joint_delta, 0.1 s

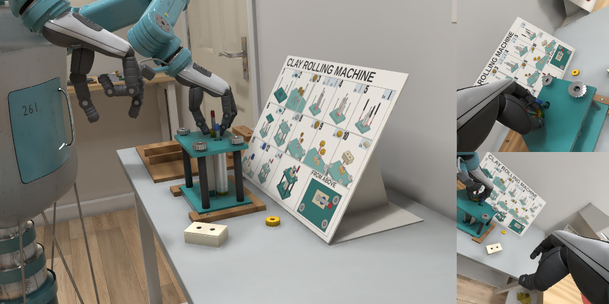R joints 63 66 -20 128 77 -96 33, 448 -302 263, 0 0 -100, 97 26 0, 24, tips 15 19 125, 15 74 125, 6 43 74. L joints 118 7 -109 100 69 -85 101, 516 16 152, -2 14 -99, -99 -15 0, 15, tips 16 -31 124, 24 -60 126, 6 -60 125. Torso joints 249. Base. Camera 730 -923 393, -19 94 -29, 98 17 -8

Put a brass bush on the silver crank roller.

R500499500500500500500501t500500500m500501500 L497500498500496502502485t502487497i498507498m500505498
